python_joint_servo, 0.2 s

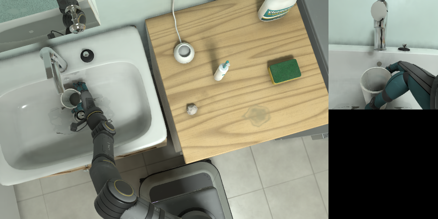R joints -49 69 -26 86 10 -29 75, 607 292 778, 35 62 -71, 92 -36 14, 81, tips 13 -10 103, 18 89 104, 3 89 105. Torso joints 535. Camera 308 26 2039, 13 -3 -99, -27 -96 -1
arm.servo_j([-0.849, 1.204, -0.458, 1.498, 0.167, -0.504, 1.305])
arm.gripper.move(0.081)
arm.move_thumb(0.013, -0.010, 0.103)
arm.move_index(0.018, 0.089, 0.104)
arm.move_middle(0.003, 0.089, 0.105)
torso.move(0.535)

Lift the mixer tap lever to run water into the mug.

arm.servo_j([-0.848, 1.198, -0.457, 1.507, 0.162, -0.508, 1.306])
arm.move_thumb(0.013, -0.011, 0.103)
arm.move_middle(0.003, 0.090, 0.105)
